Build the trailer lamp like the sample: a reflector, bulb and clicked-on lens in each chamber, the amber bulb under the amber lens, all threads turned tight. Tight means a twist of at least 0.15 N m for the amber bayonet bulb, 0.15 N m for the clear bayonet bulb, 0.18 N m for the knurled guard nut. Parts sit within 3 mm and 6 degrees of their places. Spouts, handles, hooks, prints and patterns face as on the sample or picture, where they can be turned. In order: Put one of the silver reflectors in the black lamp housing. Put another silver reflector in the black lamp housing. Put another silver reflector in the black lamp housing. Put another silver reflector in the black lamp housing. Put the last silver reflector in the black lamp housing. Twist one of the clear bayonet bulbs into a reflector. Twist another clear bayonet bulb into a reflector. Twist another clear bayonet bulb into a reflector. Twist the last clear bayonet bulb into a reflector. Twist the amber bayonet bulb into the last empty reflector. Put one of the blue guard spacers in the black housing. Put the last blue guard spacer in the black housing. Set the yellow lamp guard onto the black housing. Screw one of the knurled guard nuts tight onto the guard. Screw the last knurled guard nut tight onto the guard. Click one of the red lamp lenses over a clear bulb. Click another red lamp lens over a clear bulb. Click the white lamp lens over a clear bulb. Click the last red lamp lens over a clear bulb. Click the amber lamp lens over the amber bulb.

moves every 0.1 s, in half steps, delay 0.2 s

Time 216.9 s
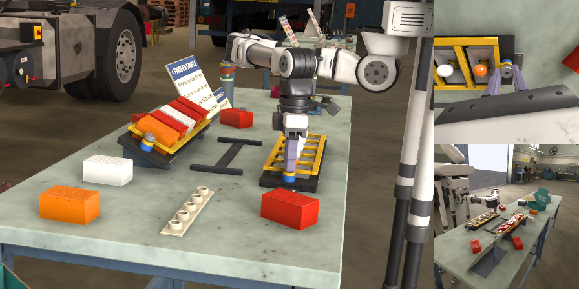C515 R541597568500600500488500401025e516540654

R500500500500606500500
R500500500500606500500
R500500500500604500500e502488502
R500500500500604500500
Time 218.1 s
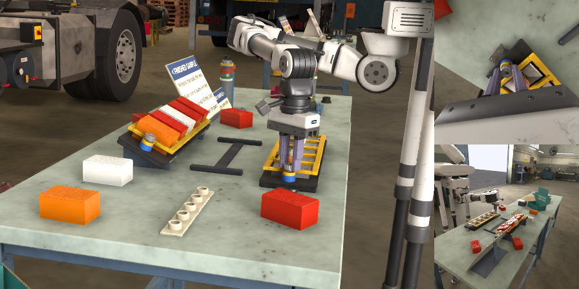C515 R541597568500600500440500580025e518530654

R500500500500606500500
R500500500500606500500e504480498
R500500500500606500500
R500500500500606500500
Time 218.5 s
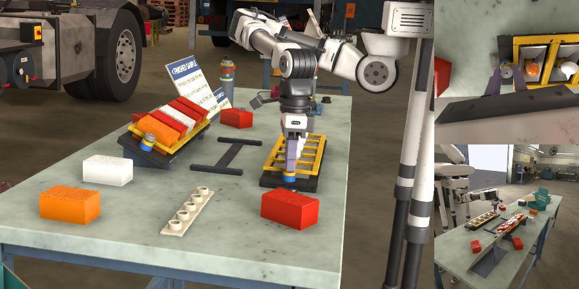C515 R541597568500600500505500600025e519525654

R500500500500598500510
R500500500500562500508e502490498
hold
hold
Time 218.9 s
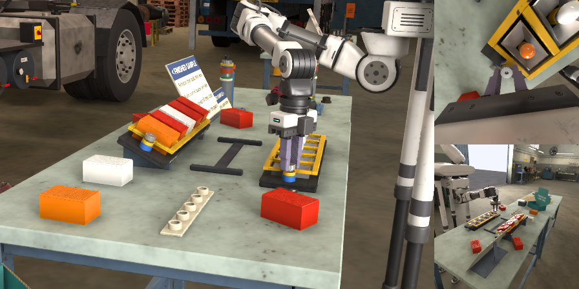C515 R541597568500600500577500564026e520520653

hold
hold
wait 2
R500500500500456500500
R500500500500412500500
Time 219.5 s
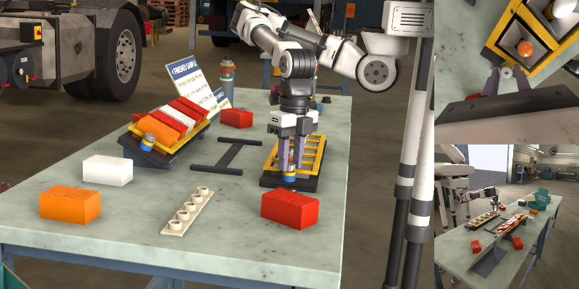C515 R541597568500600500580500561033e520520653

R500500500500396500500
R500500500500394500500
R500500500500394502500
R500500500500394502500
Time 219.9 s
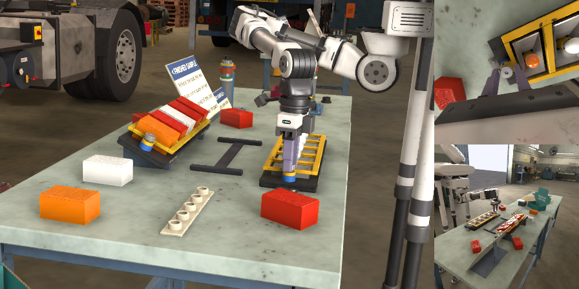C515 R541597568500600500530500595033e519523654

R500500500500394500500
R500500500500394500500e496528502
R498500500500394500500
R500500500500394500500
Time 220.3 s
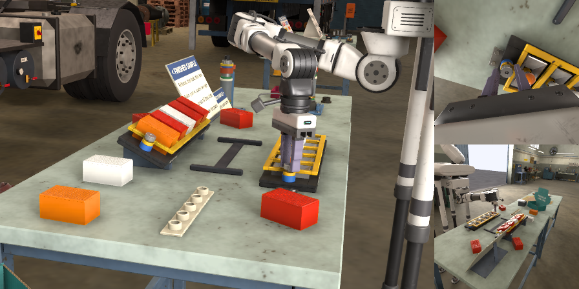C515 R541597568500600500452500588033e518527654

R500500500500394500500
R500500500500394500500
R500500500500394500500
R500502500502394500500
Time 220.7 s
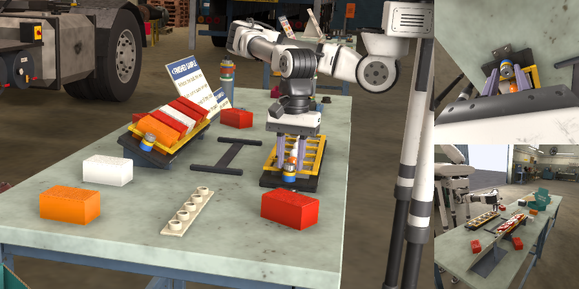C515 R541597568500600500404500527033e518532655

R500500500500394502500
R500500500500394500500
R500500500500394500500
R500500500500394500500
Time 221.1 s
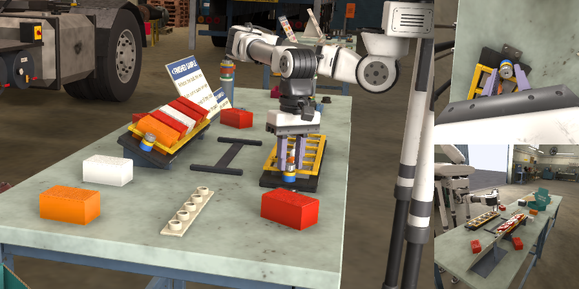C515 R541597568499600500413499450033e517536654

R500500500500394500500
R500500500500394500500
R500500500502394500500
R500500500502394500500
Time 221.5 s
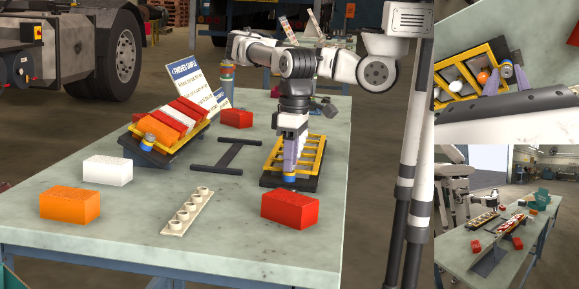C515 R541597568500600500475500403033e517539655

R500500500500394500500
R500500500500394500500
R500500500500394500500e498520500
R500500500500394500500
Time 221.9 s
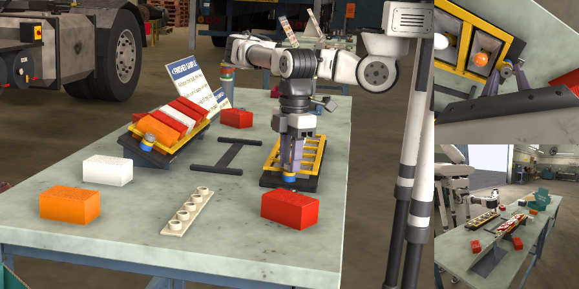C515 R541597568500600500552500414033e516541654

R500500500500394500500
R500500500500402500500
R500500500500440500500
R500500500500478500500
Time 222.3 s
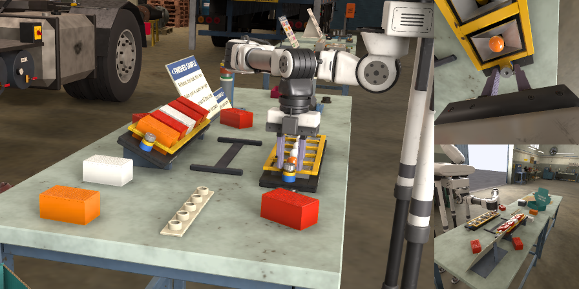C515 R541597568500600500595500468033e516544654

hold
R500500500500500500487
hold
hold
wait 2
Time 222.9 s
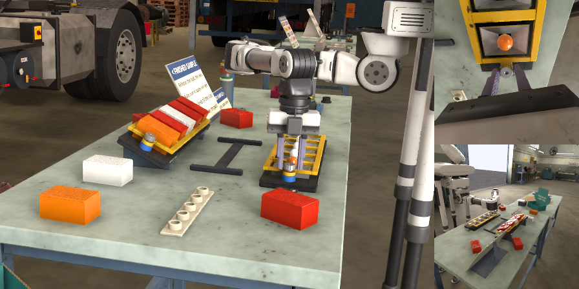C515 R541597568500600500600500495033e516545654

hold
R500500500500500500491
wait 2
R500500500500544500500
R500500500500590500500
R500500500500606500500
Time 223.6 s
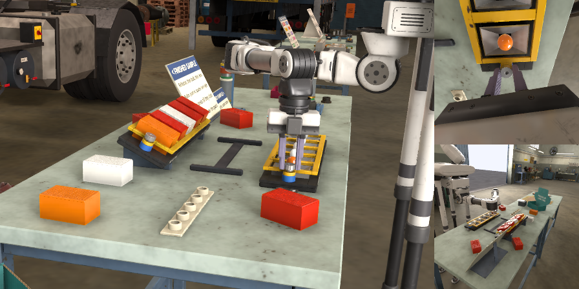C515 R541597568500600500600500495025e516545654

R500500500500606500500e500496502
R500500500500606500500
R500500500500606500500
R500500500500606500500
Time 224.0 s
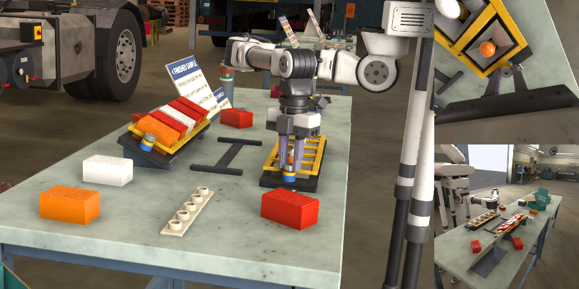C515 R541597568500600500578500437025e516543654

R500500500500606500500
R500500500500606500500
R500500500500606500500
R500500500500606500500e502490500
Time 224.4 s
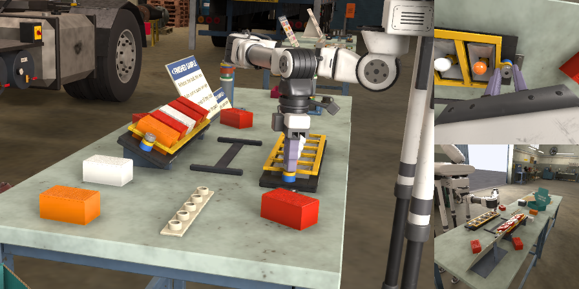C515 R541597568500600500500500400025e516540654

R500500500500606500500
R500500500500606500500
R500500500500606500500e502486498
R500500500500606500500
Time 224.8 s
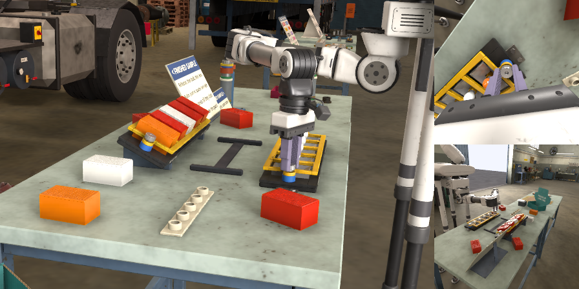C515 R541597568500600500428500430025e517537654

R500500500500606500500
R500500500500606500500e502484500
R500500500500606500500
R500500500500606500500
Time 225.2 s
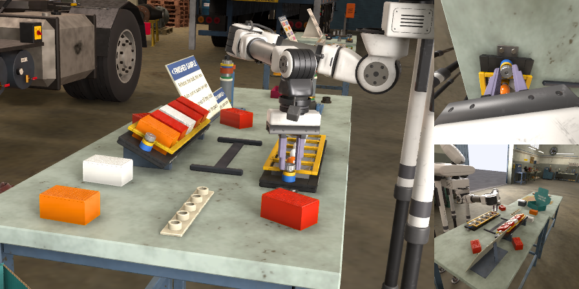C515 R541597568500600500400500502025e517534654

R500500500500606500500e502486500
R500500500500606500500
R500500500500606500500
R500500500500606500500
